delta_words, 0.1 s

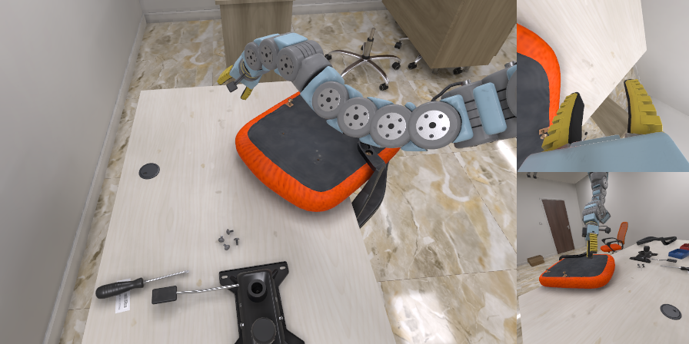R -92 628 848, -44 79 42, -81 -55 18, 66. Base. Camera 854, -1 78 63, 100 2 0

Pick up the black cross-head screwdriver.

R left 23 up 10 near 11 tipaway 6 ccw 12 tipright 5 close 1 B500500500
